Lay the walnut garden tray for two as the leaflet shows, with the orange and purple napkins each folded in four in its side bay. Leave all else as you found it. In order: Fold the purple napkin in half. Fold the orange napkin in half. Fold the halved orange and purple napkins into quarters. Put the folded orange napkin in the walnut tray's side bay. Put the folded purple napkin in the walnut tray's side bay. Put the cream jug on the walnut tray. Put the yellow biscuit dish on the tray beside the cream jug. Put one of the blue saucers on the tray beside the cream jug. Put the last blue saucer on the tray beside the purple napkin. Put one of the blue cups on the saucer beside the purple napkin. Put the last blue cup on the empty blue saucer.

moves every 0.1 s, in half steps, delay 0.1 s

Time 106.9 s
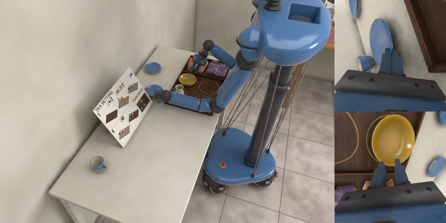C545 R535800654456590498410456496021e629786636 L473819606468561572524579444004e569782542

R418466565501520523500 L500496500
R415478567501520523500 L504480499
R415490569502520521500 L509458497
R417502569504520522500 L528440492
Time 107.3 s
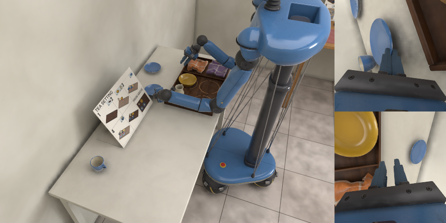C545 R519795667444583505418444508021e620785640 L474816606468562572525579443004e569782542

R419514568504520522500 L544426486
R422526566504520522500 L558422482
R424534565506520523500 L565422480
R427540562508520521500 L563426479
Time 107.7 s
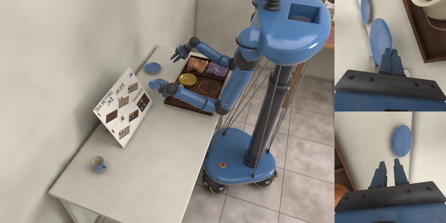C545 R499800684432571518431430519021e610782645 L486798602468562572525579443004e579785539

R433542555507518519500 L558432482
R450536541506514516500 L546446486
R466526530505510512500 L533462489
R483514514 L518480495
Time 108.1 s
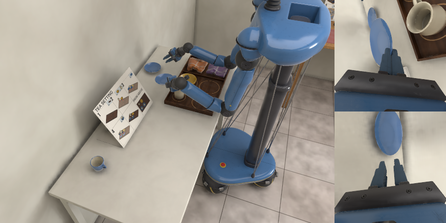C545 R488807693427563528442422523021e605780647 L496787599468562572525579443004e584785538

R496504501501502502500
hold
hold
B499501500
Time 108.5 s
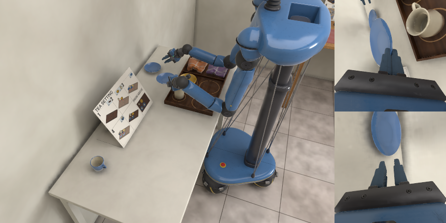C545 R486808694427561530443421523021e604780647 L497786599468562572525579443004e584786537

B494505501
L501498498 B484513501
R503496497 B473520501
B468524502
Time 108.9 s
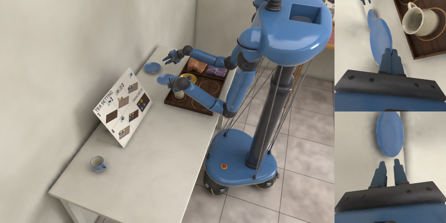C545 R488810690427562529443421523021e605780644 L499787595469562572525578443004e586786534

B468523502
B474519502
B484512501
hold
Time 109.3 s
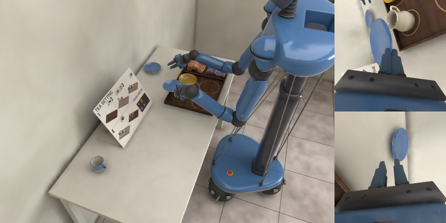C545 R498807673426561530444420522021e614780629 L509785577467561572525579444004e596786519

hold
hold
hold
hold
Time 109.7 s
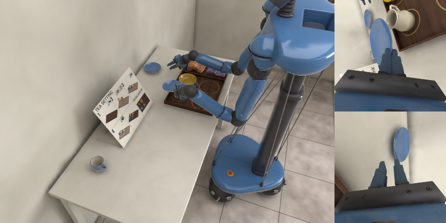C545 R496809675427561529443421523021e614780628 L508786580468562572525578443004e596786519

hold
hold
hold
hold
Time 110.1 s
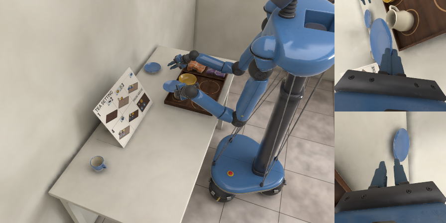C545 R497808674426561529443421522021e615780628 L508786578468562572525579444004e596786518

hold
R484498506 L524498497
R465498513 L549498496
R448498520 L574500497
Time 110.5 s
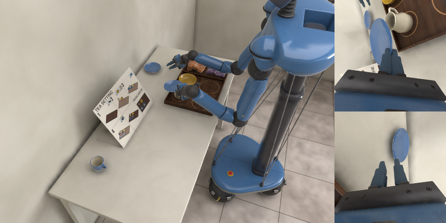C545 R494808675426561529443421522021e613779629 L512786578468562572525579443004e598786518

R438500525 L593504496
R443500523 L604514495
R460500515 L604524495
R482498505 L599536496
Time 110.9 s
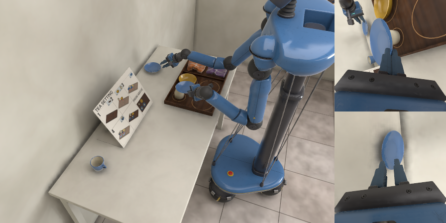C545 R481809680426561529443421522021e599771634 L535789577467562572525579443004e623784509

L595546495
L585558494502502501500
L572562496
R499500502 L553554497
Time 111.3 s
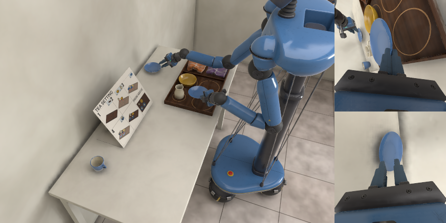C545 R481808680426561529443421522021e598771634 L552799576468561572524579444004e639779499

L536540498
L519522499
R500500500
hold
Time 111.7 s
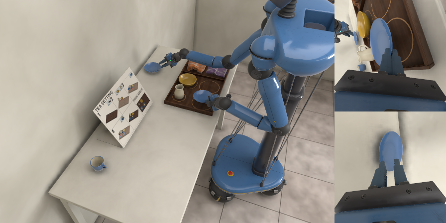C545 R481808680426561529443421522021e598771634 L559807576468561572524579444004e645774491

hold
hold
hold
L499498502
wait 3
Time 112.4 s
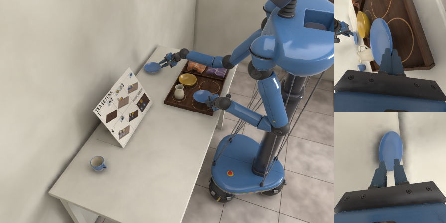C545 R481809680426561529443421522021e598771634 L558807576468561572524579444004e645774491

R498518501 L502512501
R493536502 L501528502
R488544505 L499536502
R484544506 L499536502
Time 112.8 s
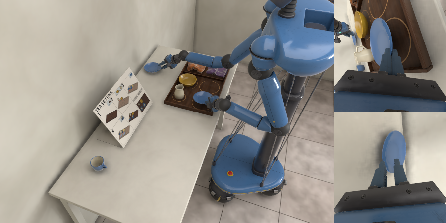C545 R479815681426561529443421522021e596769635 L559812577468561572524579444004e644774491

R479528508 L499528502
R479510508 L500518500500500500515
R486500506 L501510498
hold
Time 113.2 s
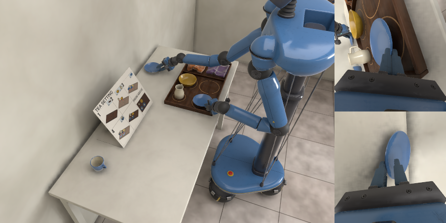C545 R475819683426561529443421522021e591765637 L558817577468561572525579444005e644774491

hold
L502498501
R500498500
hold
L500500500
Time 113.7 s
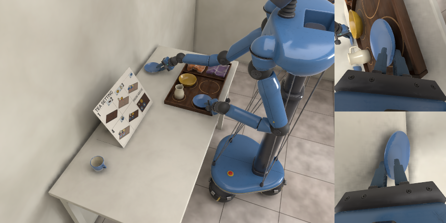C545 R475819683426561529443421522021e591764637 L559817577468561572525579444019e644774491

hold
R500498500498500499479 L501498498
R500500500 L506488487
R498500501 L509476478498500499503
L502460473
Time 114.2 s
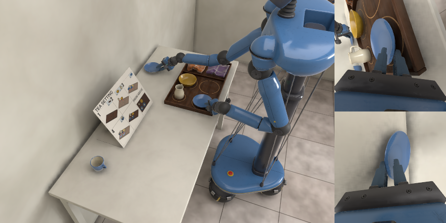C545 R475819683427562529443421523005e590764638 L560814574468562572525579443019e647773492

L486450471496498499513
L453460463490496499500
R500500500 L422474454484492497515
L407484449482490497500
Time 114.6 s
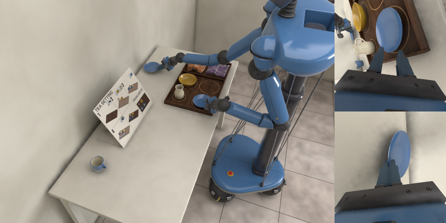C545 R475819683427562529443421523004e590764638 L553806567467566568527575440039e648774499

R500498500 L403488448482490497511
R502484499 L403488448480490496500
R507468496 L405486449480490496512
R526460489 L405486447480490496500
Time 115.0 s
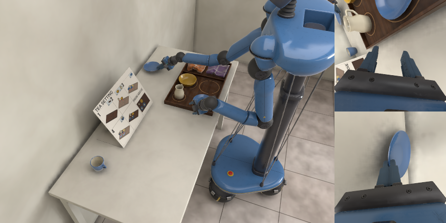C545 R475816683427562529443421523004e592765637 L529803555464576554534564432067e624784513

R545458482 L405488447481490494511
R557464477 L405488447483488495500
R557472477 L407486447482488497511
R547482483 L410486450482488497500
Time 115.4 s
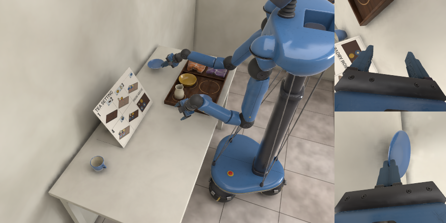C545 R486808678427562529443421523004e604774632 L508800543464584540542553427089e601786516

R533486487 L414486453483490495505
R516494494 L432490463487492496500
L454492474490494497500
R500498500 L477496487
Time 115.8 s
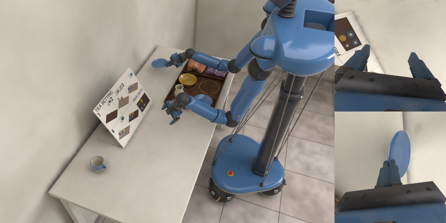C545 R491807676427562529443421523004e608777631 L492798534465589529549544425094e584783516

hold
hold
hold
hold
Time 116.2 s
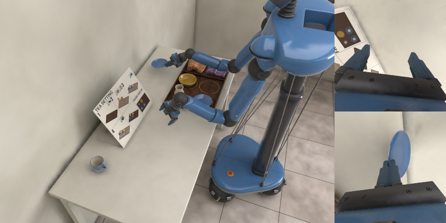C545 R491807676427562529443421523004e608777631 L491798534464589528549544424094e583783516

hold
B502498496
R500498500502500501500 B507493484
L502498501 B514485467
R500504506 B521477451
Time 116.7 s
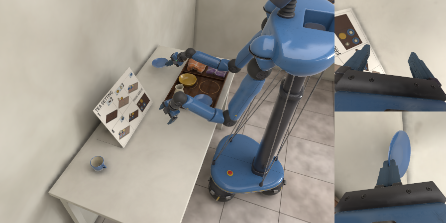C545 R493806680427561531443421524004e609777633 L490798538465589530547544424094e581783519

B526471441
B528468436
B527469436
B524472441
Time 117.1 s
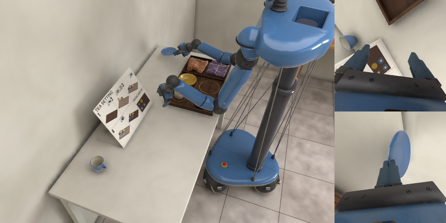C545 R510807721434562542448421533004e617777653 L484798580471589535534544417094e571783545

B519478452
B513485467
B506493484
hold
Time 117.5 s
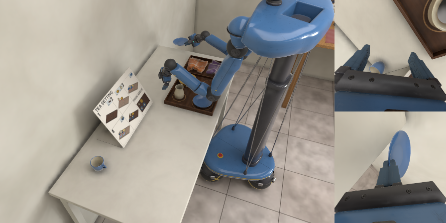C545 R532807752441562552454421541004e627777669 L485798618476589538521543412094e565783569

hold
hold
hold
hold
